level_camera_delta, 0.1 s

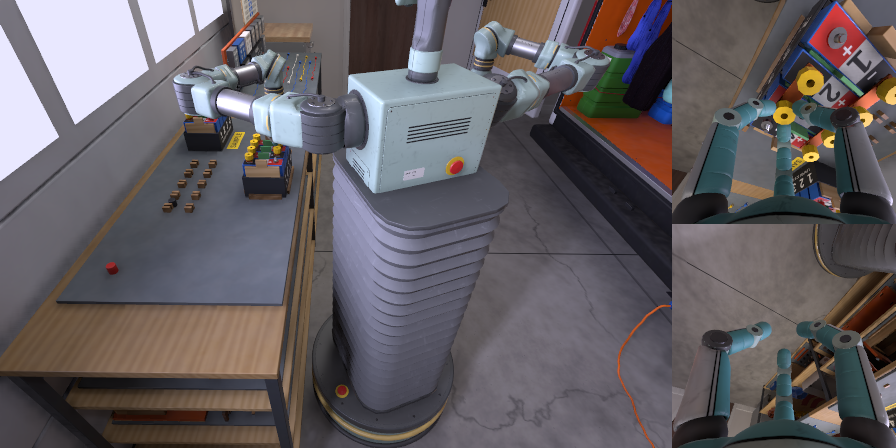R 472 498 1206, 0 100 0, -100 0 -2, 34, tips 0 -25 146, 22 12 147, -22 12 147. L -191 564 1130, 0 100 0, -43 0 -90, 22, tips 0 19 146, 17 -10 147, -16 -10 146. Base. Camera 729, 1 64 77, 100 -1 0

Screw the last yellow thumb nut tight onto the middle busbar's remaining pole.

R500500500500500500501t500500500i500501500m499500500 L499500499500510500484t500492497i488507494m510505496 B500500500
